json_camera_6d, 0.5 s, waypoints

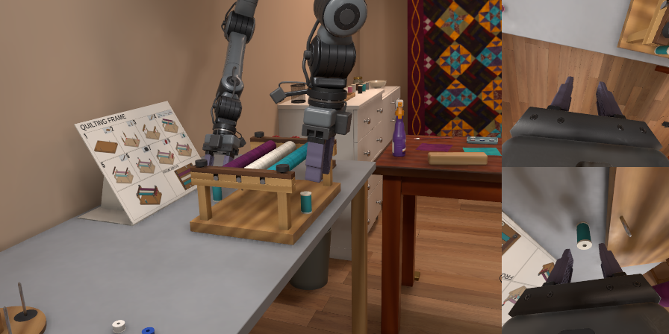R -101 29 1415, -16 97 -20, 90 6 -42, 50. L 124 7 909, -6 95 32, 42 -26 87, 44. Base. Camera 1262, -6 -96 -26
{"right": {"position": [-0.101, 0.029, 1.415], "rotation": [0.397, 0.252, 0.882, 0.903, 0.063, -0.425], "gripper": 0.050}, "left": {"position": [0.124, 0.007, 0.909], "rotation": [-0.906, -0.189, 0.379, 0.419, -0.263, 0.869], "gripper": 0.044}, "base": [0.000, 0.000, 0.000]}

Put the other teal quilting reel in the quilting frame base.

{"right": {"position": [-0.097, 0.062, 1.424], "rotation": [0.400, 0.258, 0.879, 0.901, 0.064, -0.429], "gripper": 0.050}, "left": {"position": [0.124, 0.006, 0.909], "rotation": [-0.902, -0.192, 0.387, 0.427, -0.263, 0.865], "gripper": 0.044}, "base": [0.001, 0.000, 0.000]}
